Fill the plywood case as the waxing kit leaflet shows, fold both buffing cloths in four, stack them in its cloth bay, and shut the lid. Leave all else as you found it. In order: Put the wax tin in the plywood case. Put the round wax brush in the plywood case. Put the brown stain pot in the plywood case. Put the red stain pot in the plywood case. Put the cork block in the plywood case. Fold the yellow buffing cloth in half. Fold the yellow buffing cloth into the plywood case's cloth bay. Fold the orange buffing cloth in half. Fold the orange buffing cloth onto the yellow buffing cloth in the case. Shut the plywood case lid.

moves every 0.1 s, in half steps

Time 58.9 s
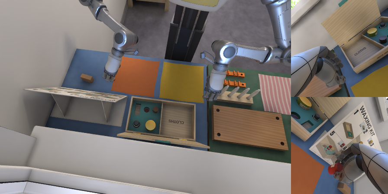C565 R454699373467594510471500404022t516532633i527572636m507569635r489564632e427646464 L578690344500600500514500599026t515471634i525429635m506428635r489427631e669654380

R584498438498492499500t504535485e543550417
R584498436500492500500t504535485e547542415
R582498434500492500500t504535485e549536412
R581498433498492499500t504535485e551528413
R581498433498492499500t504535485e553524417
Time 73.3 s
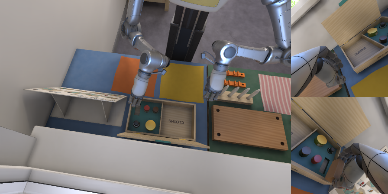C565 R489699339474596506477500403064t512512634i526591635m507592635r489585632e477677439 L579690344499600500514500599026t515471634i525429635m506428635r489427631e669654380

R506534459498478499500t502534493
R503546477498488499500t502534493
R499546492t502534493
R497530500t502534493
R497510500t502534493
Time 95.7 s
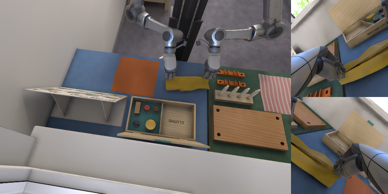C565 R537711381500599485502485401000t517542635i527554636m506555636r489551631e483679480 L590710382500599486498514599000t517460636i527446635m507445637r489449632e675667434

R499538544487500501500t502516495 L500538543487500501500t502482494e504504534
R499536541487500498500t502516495 L501536540487500501500t502482494
R499534538487500498500t502516495 L501534537489500499500t502482494
R498532537489500499500t502516495e496486549 L501530537489500499500t502482494
R497528535490500501500t502516495 L499528535489500499500t502482494
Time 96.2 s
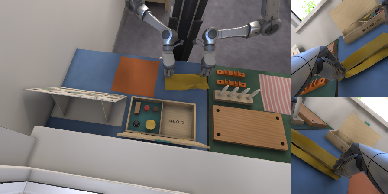C565 R537720391500597475502475403000t517542636i527554636m506555636r489551631e482676496 L590720392501597474498526597000t517459636i527446635m507445637r489449632e675668443

R498526534490500501500t502516495 L500526533490500501500t502482494
R499518523492500500500t502516495 L500518524493500501500t502483494
R501508510t502516495 Lt502483494
Rt502516494 Lt502483494
R499500499t502516494 Lt502482495
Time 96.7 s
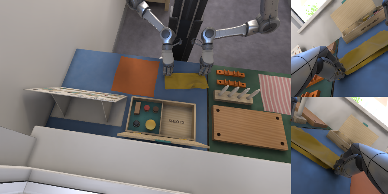C565 R537723394500595470502470405000t517542636i527554636m506555636r489551631e483674503 L590723396500595470498530595000t517460636i527446635m507445637r489449632e674669447

Rt502516494 L500500500t502482495
Rt502516495 Lt502482495
Rt502516495 Lt502483494
Rt502516495i496491497 Lt502483494i496509497
Rt500508497i498499499m500503499r499508501 Lt501492496i498501499m500499498r500492501
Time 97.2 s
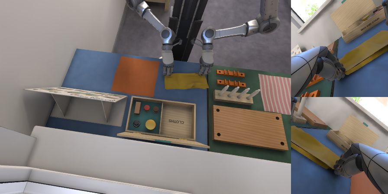C565 R537723394501595470502470405000t517542636i527554636m506555636r489551631e483674502 L590723396500596470498530596000t517459636i526446636m507445637r489449632e674669447

R499498501t498489499i501517502m500513500r499518502 L500498500t498510499i501483502m500487500r499477502
Rt496475499i500525501m500527501r500531502 Lt496524499i501472501m499471499r500468501
Rt496472499i501530499m500529500r500528499 Lt495528499i500471499m499474500r500476500
Rt497481499i498518498m500520499 Lt497519499i498480498m499485498r501489498
R501496501t498490500i499510499r500508498 L500496503t499509499i498491499m500492499r500493498
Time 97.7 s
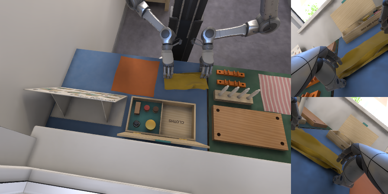C565 R536723394500595470502470405050t513519634i526584636m506586635r488585632e483673503 L590723395500596471498529596050t513482634i525415635m506418635r489418632e674669447

R503478500t499493500 L499476501t499506500i499497500e502498493
R503454497500498500500t499494500 L496454501500502500500e503496492
R506454492503490500500t500499499 L492456500503510497500t500501500e508494485
R509468486505480503500t500501500 L489470499504520496500t500499500e514488474
R511480482507472505500t500502500 L489482499507528496500
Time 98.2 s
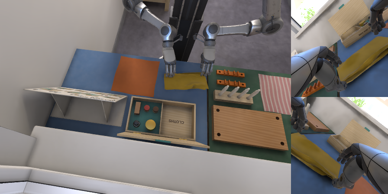C565 R538714392502596473512473405056t513514634i525586636m506587635r488587631e479674498 L588714396499596473508527596056t513486634i525413635m507413635r489413631e676667444

R511488479507466505500 L490488498507532496500
R512494481510464505500t500501500 L490492498509534495500
R514494480510464505500 L492494500509534495500
R515496478510466505500 L492496500509534495500e526468448
R515496478508466503500 L492496500507534496500
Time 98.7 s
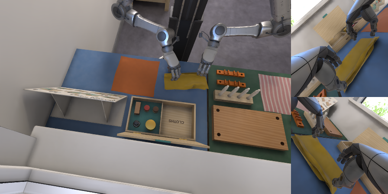C565 R542713387504598481541481411056t513515634i525586636m506587635r488587631e464672477 L585713395497598481536519591056t513485634i525413635m507413635r489413631e684660432

R515496478508466503500 L489496499509534498500
R514496480510464505500 L487496501510534496500
R514496480508464506500e455466395 L486496499509534495500
R515496478508464503500 L487498498509534495500
R517498480508466503500 L487498498510534496500e505464437
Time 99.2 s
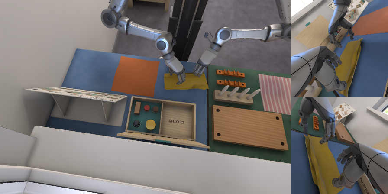C565 R547713381504599491571491430055t513515634i525586636m506587635r488587631e453664451 L582713395497599490567509574056t513485634i525413635m507413635r489413631e687652418

R517498483510466505500 L486496499510534496500e501462435
R518498484510466505500 L487498501509534495500e497462436
R518498484508464503500 L487498501509534495500e491464436
R519498486508464503500 L483498499507534496500e487464437
R522498486507466502500 L479500500506534497500e481466437
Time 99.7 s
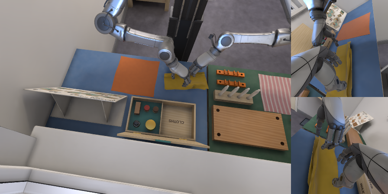C565 R552713377500600499590499456055t513515634i525586636m506587635r488587631e450653426 L578712395500600498587501550056t513485634i525413635m507413635r489413631e686643402

R526502487504464502500 L473502500504534499500e472472439
R532504490503464500500 L467504500503536500500
R536504495500464500500 L465506499501536499500
R537506499500464500500 L464508502500536500500
R531510502501464499500 L467510502500536500500
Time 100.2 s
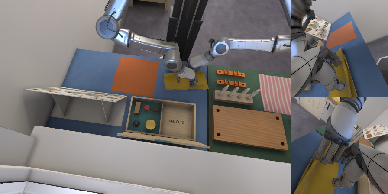C565 R560715375499600500599501489055t513515634i525586636m506587635r488587631e455642407 L569715394500600499598500518056t513485634i525413635m507413635r489413631e677637386

R527514503501466499500 L472512501501534501500
R521528503500476500500 L479530500501524501500
R518544502 L481546503500512500500
R511544503 L489544502
R504532504499500499500 L494532503
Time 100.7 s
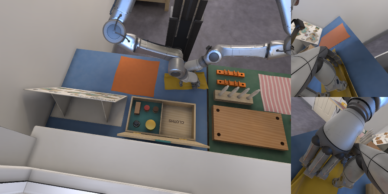C565 R565724375500600500600500503055t513515634i525586636m506587635r488587631e463640399 L565724394500600500600500503056t513485634i525413635m507413635r489413631e668637380

R500516503 L500518503
R499508501500500500500
Ri500501499m500501501
hold
Li501499500
Ri499501500m500502502 Lm500499500
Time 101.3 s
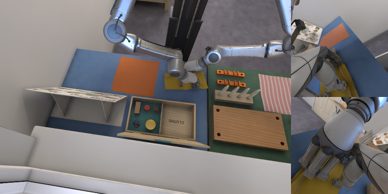C565 R565725375501600500600499503055t513514634i524587635m506586635r488587631e464641399 L564725394499600499600501503056t513485634i525414635m506414635r489413631e668639382

hold
Rt500503500i500498500m500500501r500498500 Lt500498500i501501500m500502500r500502500
Rt501505500i500495500m500496501r500495500 Lt501495500i500505500m500505500r500505500
hold
Ri500496501r500495500 Lm500505500r500505500
Rt501504500i500496500m500496500r500495500 Lt501496500i500504500m500504500r500505500
Rt501504500i500496500m500496501r500495500 Lm500504500r500505500
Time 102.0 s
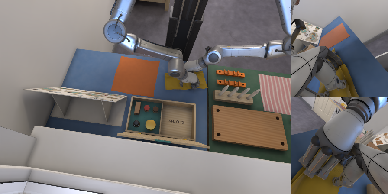C565 R565725375501600500600499503048t513518634i525582635m506582635r489581631e464641399 L564725394499600500600501503048t513482634i524417635m506419635r489419631e668639381

Ri500495500r500495500 Lt501496500i500504500m500504500r500505500
Rt501504500i500496500m500497501r500495500 Lt501496500i500504500m500504500r500505500
Rt501504500i500496500m500496501r500495500 Lm500504500r500505500
Rt501504500i500495500r500495500 Lt501496500i501503500m500504500r500505500
Rt501504500i500495500m500496501r500495500 Lt501496500i501503500m500504500r500505500
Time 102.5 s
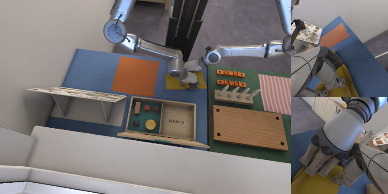C565 R565725375501600500600499503038t514522634i525575635m506576635r489573631e464641399 L564725394499600500600501503039t514478634i524421635m506424635r489427631e668639381

Rt501504500i500495500m500496501r500495500 Li500503500m500505500r500505500
Rt501504500i500495500m500496501r500495500 Lt501496500i500503500m500505500r500505500
Rt501504500i500495500m500496501r500495500 Lt501496500i500503500m500505500r500505500
Rt501504501i500495500m500496501r500495500 Lt501496500i500503501m500505500r500505500
Rt501504501i500495500m500496501r500495500 Lt501496500m500505500r500505500
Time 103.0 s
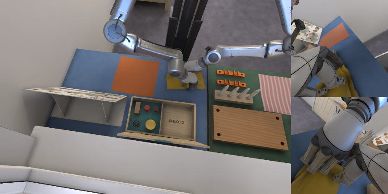C565 R565725375501600500600499503027t515526634i525569635m506570635r489566631e464641399 L564725394500600499600501503031t515474634i525425635m506430635r489434631e668639381

Rt501505500i500495500m500496501r500495500 Lt501496500i500503500m500505500r500505500
Rt501507500i500495500m500496501r500495500 Lt501496500i500505500m500505500r500505500
Rt501507500i500494500m500496501r500494500 Lt501496500m500505500r500505500
Rt501506500i500494500m500496501r500494500 Lt501495500m500505500r500505500
Rt501507500i500494500m500496501r500494500 Lt501495500i500504500m500505500r500505500
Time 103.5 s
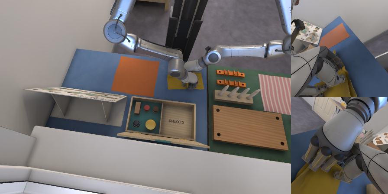C565 R565725375500600500600500503013t515532635i525561636m506562635r489558632e464641399 L564725394499600500600501503019t515469634i525430635m506437635r489442632e668639381

Rt501507500i500494500m500496501r500495500 Lt501495500i500504500m500505500r500506500
Rt501507499i500494499m500496500 Lt501495500i500504500m500506500
Rt501508499i500493498m500495500 Lt501494500i500504501m500506500
Rt501506499m500495500 Lt501493500i500504501m500506500
Rt500503499 Lt500498499i500505500m500501499
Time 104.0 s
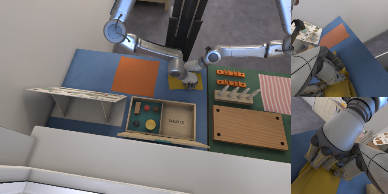C565 R565725375500600500600500503001t516537635i526554636m507555635r489552632e464641399 L564725394499600499600501503010t516466635i525436636m507443637r489448632e668639381

Rt501506499i499498500m499500500 Li500507500
Rt501511497i498496499m500499499 Li500507500
Rt502515496i497494498m500498499 Lt501497500i500503500m500501500r500499500
Rt502516495i497492497 Lt501492498i500502498m500502499
Rt502515495 Lt501487497i499503498m500504499r500500499
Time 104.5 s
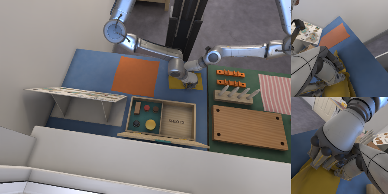C565 R565725375500600500600500503001t516538635i525554636m507555635r489552632e464641399 L564725394499600500600501503006t516465635i525442636m507444635r489447632e668639381

Rt502515495 Lt502484496i499505497m499505498
Rt502515496 Lt501486496
Rt502515496 Lt501488496
Rt502515496 Lt501488496r500502500
Rt502515495 Lt501489497
R497502503t502515495 L503500503t501489497
R497480503t502515495 L501478501t501489497
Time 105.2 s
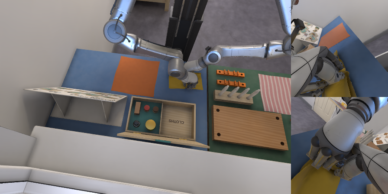C565 R565725375500600500600500503000t516538635i525555636m507555635r489552632e464641399 L564725394500600499600500503001t517461634i525442635m506445635r489447632e668638381

R499456501t502515495 L500454503t501489496e501468477
R500442500t502515495 L500440503t501489496
R499446501t502515496 L501446504t501489496
R499468501t502515496 L501470504t501489497
R499488501t502515496 Lt501489497
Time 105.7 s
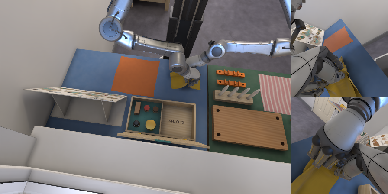C565 R565713375500600500600500503000t517539635i525555636m507556636r489552632e461636397 L565713394500600499600500503001t517460634i525442635m506445635r489447632e669631377

Rt502515495m499495498 Lt501489497
Rt502515495i498491497 Lt501489496
Rt502515495 Lt501489496
Rt502515495 Lt501489496
Rt502515495 Lt501489496
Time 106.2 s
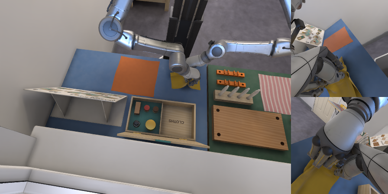C565 R565713375500600500600500503000t517539635i524555636m506556636r489552632e461636397 L565713394500600500600500503001t517460634i525442635m506445635r489447632e669631376

R499486501t502515495 L500484503t501489496
R499456501t502515495 L500456503t501489497
R499426499t502515495 L500426500t501489497
R499404493t502515495 L497406494t501489497
R493398477499500501500t502515495 L493400480t501489496
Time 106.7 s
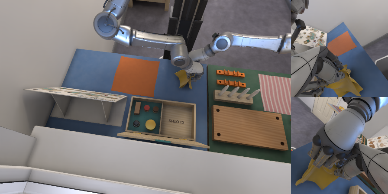C565 R565697374500600500600500503000t517539635i524555636m506556636r489552632e458629394 L564696392500600499600500503001t517460634i525442635m506444635r489447632e670622372

R487408453496502501500t502515495 L488408454497504500500t501489496e487402453
R483424430494506500500t502515495 L486424430492506500500t501489496e480396454
R478438412492508500500t502515495 L484440415492506500500t501489496
R476454404490506501500t502515495 L481456407492506500500t501489496
R475472399490506501500t502515495 L480472403490508501500t501489496
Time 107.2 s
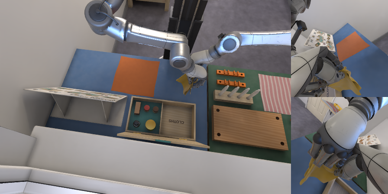C565 R560680352500600493600500498000t517539635i524554636m506555636r489552632e456612387 L560680371500600493600500498001t517460634i525442635m506445635r489447632e666597362

R473484398489508499500t502515495 L479486398489508502500t501489497
R472492396487508501500t502515495 L480494397489508502500t501489497
R473496395489508502500t502515495e524480479 L480498397489506499500t501489497
R475498397489508502500t502515495e528484478 L479498395489506499500t501489496
R476502398487508501500t502515495e532496479 L482502398487508501500t501489496
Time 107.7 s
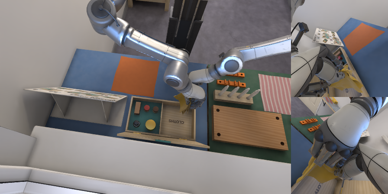C565 R553679323498599484600500491000t517539635i524554636m506555636r489552632e460606383 L555679341498599483600500490001t517460634i525442635m506444636r489446632e656583356

R483510403487508501500t502515495e541508480 L488512403487508501500t501489497
R499526421489506499500t502515495e548520481 L504528421490504498500t501489497
R525546456493502495500t502515495 L529548455493500495500t501489497
R549554483496500496500t502515495 L550556484497500494500t501489496
R561544494496500496500t502515495 L564548494497498494500t501489496
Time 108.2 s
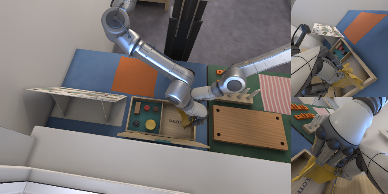C565 R559689308501598479599496488000t517539635i524554636m506555636r489552632e472613378 L561688326501598478599496487001t517460634i525442635m506444636r489447632e649581354

R551534497496500496500t502515495 L554540497499498496500t501489497
R520534501t502515495 L522540504t501489497
R486536505499498499500t502515495 L488540508500500497500t501489497
R457536509t502515495 L460536509t501489496i499506498
R441534509499500499500t502515495 L444536512499500499500t501489496m500505498
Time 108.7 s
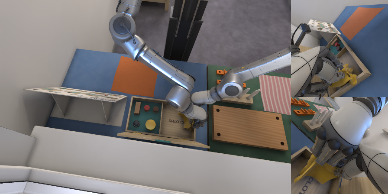C565 R559699308503598478599495488000t517539635i524554636m506555636r489552632e477620380 L561698326503598478599494488001t517460634i525442635m506444636r489447632e649590354

R441538512t502515495 L443540514t501489496
R446542511t502516495e482518516 L447546513t501489497
R447546510t502516495 L450548513t501489496
R450546510500500500500t502515495 L450550513499500499500t501489496
R454546509500500497500t502515495 L454548512499498496500t501489496
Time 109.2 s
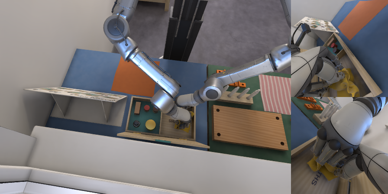C565 R545711310504597478599493488000t517539635i524554636m506555636r489552632e471625385 L547711328504597478599493488001t517460634i525443635m506444636r489447632e637603353

R457542509499500496500t502515495 L457544512499498496500t501489496
R458540510497498494500t502515495 L460542512497498494500t501488497
R461528508498498489500t502516495 L462530512496498490500t501488497
R468508507498496480500t502516495 L468510510497496481500t501488497e418480495
R480494505495494480500t502516495 L480496507497494479500t501488496e421462493
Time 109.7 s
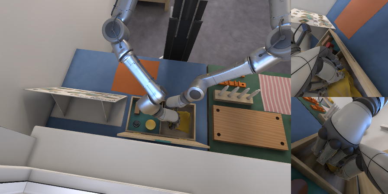C565 R536719311514596477598484490000t517539635i524554636m506555636r489552632e468634392 L539718329513596477598484490001t517460635i525442635m506444636r489447632e621608353

R490492504498496489500t502515495 L490494507t501488496m500506497
Rt502515495 Lt501488496
R506494500500500500500t502515495 Lt501488496
Rt502515495 Lt501488496
Rt502515495 Lt501488496
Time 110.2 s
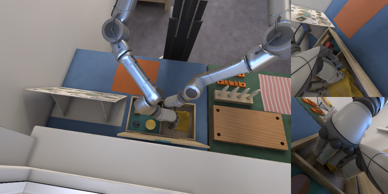C565 R535718311519595476597478492000t517539635i524554636m506555636r489552632e467636393 L538718329518595476597479492001t517460634i525442635m506444636r489447632e616605353

Rt502515495 L501500507499500499500t501488496
Rt501512496i500495498m500499498r500503500 L501498507t501492497i499503499m500502498r500498500
R501494501t499499499i501509501m501510500r500512501 Lt499503499i500492501m500490500r500492500
Rt498486499i501521501m501522500r500523502 Lt497515500i500481501m500481500r500480501
Rt497482499i500526500m500519500r500525501 L503498503t497519500i500481500m500477500r500479500
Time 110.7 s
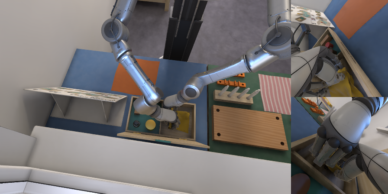C565 R535718311519595476597478492018t516533634i525565638m507569636r489568633e467636393 L538718330519595476597478492020t516467634i525431636m507431636r489434633e616605353

R505480503501502510500t497483500i499521499m500515500r500516499 L503482503501502510500t497517500i500484500m500483499r500484499
R507456502503504521500t499492500i500511498m500508500r500509498 L505458503503506521500t499508500m500492499r500491498
R507438502504506531500e484410458 L510442502504506531500r500494499
R508432506505508536500m500502500 L511436503505508536500
R498436515504510531500 L512444516508502530500
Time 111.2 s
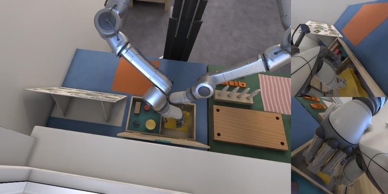C565 R535705311495598478599502487044t514521634i525581635m507581636r489581631e463619386 L538705330496598478599501487044t514479634i525419635m507419635r488419631e632605353

R478446530504510523500 L510458532512490519500
R458458546504510513500 L507474550514480506500
R442466558501512507500 L505486565517474498500
R435474566501512504500 L505494571519470494500
R434478567503512503500 L502498571520468493500
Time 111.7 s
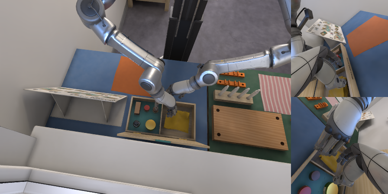C565 R522696323483597481597512477044t514521634i525581635m507581636r489581631e448610392 L539700344495599490600505506044t514479634i525419635m507419635r488419631e646614358

R438484566503516503500 L496502565517468492500
R444492563503520500500 L491504556512470495500
R448502559502526496500 L487506546507470496500
R451508557500534494500 L486506539503470500500e489554523
R451514560500536494500 L484506536500470500500e484554525
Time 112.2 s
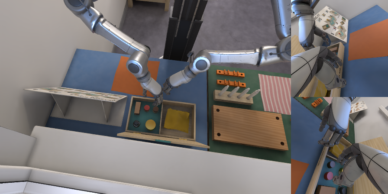C565 R507695339481597486590511457044t514521634i525581635m507581636r489581631e432612410 L537702358500600500594500535044t514479634i525419635m507419635r488419631e646628364

R453518561500538492500 L480508534500472500500
R454520560500538492500 L478510533500472500500
R454520560499538493500 L475510533497470500500
R454520560500538494500 L475510533497470500500
R454520560500538494500 L475510533500470500500
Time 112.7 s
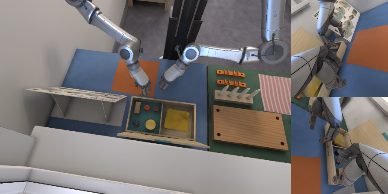C565 R492700356484599493567505426044t514521634i525581635m507581636r489581631e423622434 L530705367500600500578500562044t514479634i525419635m507419635r488419631e639644373

R454518560499536493500 L475512533500472500500
R454518560499536493500 L475512533500472500500
R454518560500538494500 L475510533500470500500e453538531
R454518560500538494500 L475510533497470500500
R454520560499538493500 L476512530497472500500
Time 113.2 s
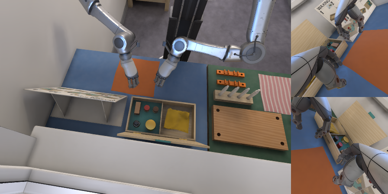C565 R479705372490599497538501407044t514521634i525581635m507581636r489581631e420627458 L522708375500600500558500581044t514479634i525419635m507419635r488419631e627655382

R454520560499538493500e500506578 L474512531500472500500
R454518560500536494500e501502574 L475510533500470500500
R454518560500536494500e506502575 L477510531499470499500
R454518560500538494500 L477512528499472499500
R454518560500538494500 L479512527500472500500
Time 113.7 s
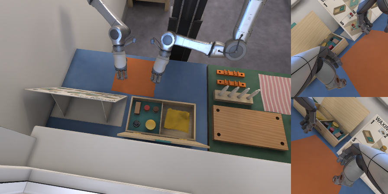C565 R468710386496600500507500400044t514521634i525581635m507581636r489581631e420628479 L516711382500600500537500593044t514479634i525419635m507419635r488419631e613664393

R457522554500536494500 L481514527500472500500
R465524548500534494500 L483516523499472501500
R475538535499524496500 L486532520499480501500e464512532
R486556520 L489554515e476508521
R494558511 L494558511
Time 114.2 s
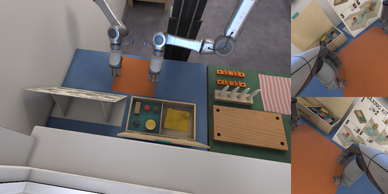C565 R458721397501600500483500402044t514521634i525581635m507581636r489581631e426633493 L511721388500600500517500598044t514479634i525419635m507419635r488419631e604668403

R500544506 L498544504500500500500
R503524503 L501522501
hold
L503506503
hold
Ri499500500 Lt500499500
Rt501504500i500497500m500497500r500496500 Lt501495500i500504500m500503500r500504500
